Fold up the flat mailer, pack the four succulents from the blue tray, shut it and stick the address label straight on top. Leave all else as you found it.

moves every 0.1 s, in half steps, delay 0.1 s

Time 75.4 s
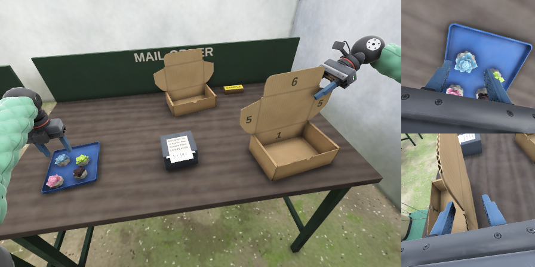C542 R595600405422558474470503595050e730599337 L371638375500600500595500530060e425577259

R502498498 L499524486500500500496
L499536488
L500538494500500500497
L502532498e513524531
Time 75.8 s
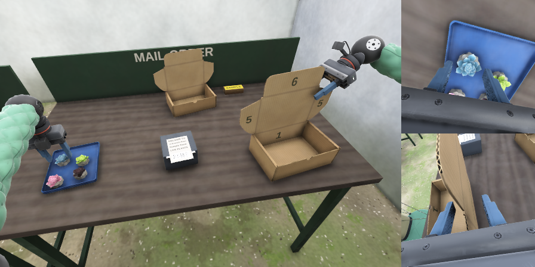C542 R595600405423558474470503595050e730599337 L370644374500600500595500530053e424579258

L504522498500500500497e515514529
L504506498e513516529
L502498496500500500497e513516527
L502496496
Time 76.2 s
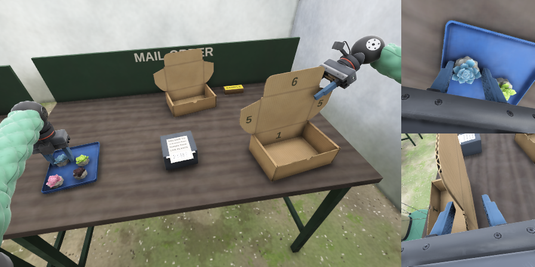C542 R595600405422558474470503595050e730599337 L370649374500600500595500530048e424581258

L502494498500500500497
hold
hold
L504494496500500502497
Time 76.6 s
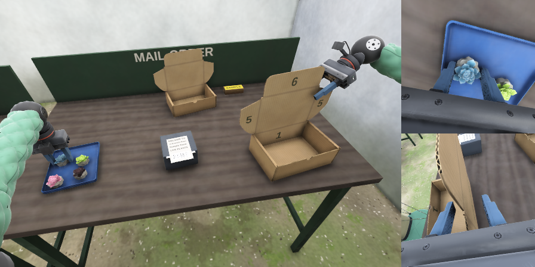C542 R595600405423558474470503595050e730599337 L370649374501600500595499530045e424581258

hold
hold
L502496498
L502496498500500500497
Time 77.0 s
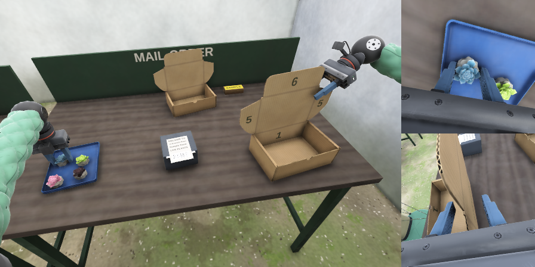C542 R595600405423558474470503595050e730599337 L370649374500600500595500530043e424581258

L502496498500500500496
L502494498500500500509
L502494498500500500497
hold
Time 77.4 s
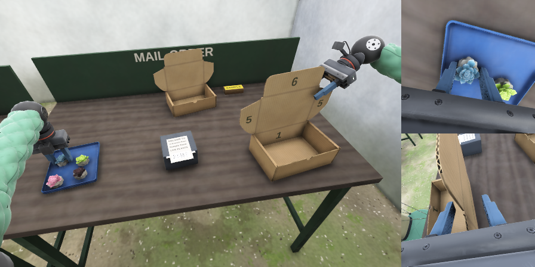C542 R595600405423558474470503595050e730599337 L370649374500600500595500530041e424581258

L504496496
L504496496500500500509
L502496496500500500497
L502496498500500500509
